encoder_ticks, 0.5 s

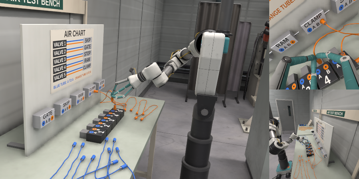R joints 47 62 -92 137 -8 -77 -113, 526 -198 164, 79 -2 -61, -56 -43 -71, 0, tips 0 0 199, 10 7 199, -6 3 198. Torso joints 486. Base. Camera 81 1217 607, 21 -94 -26, -97 -24 7
2585,2750,996,3609,1961,1169,766,0,0,0,199,10,7,199,-6,3,198,486,0,0,2048

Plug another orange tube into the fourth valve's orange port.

2551,2736,970,3549,1869,1220,767,0,0,6,197,2,1,196,-1,1,196,486,0,0,2048
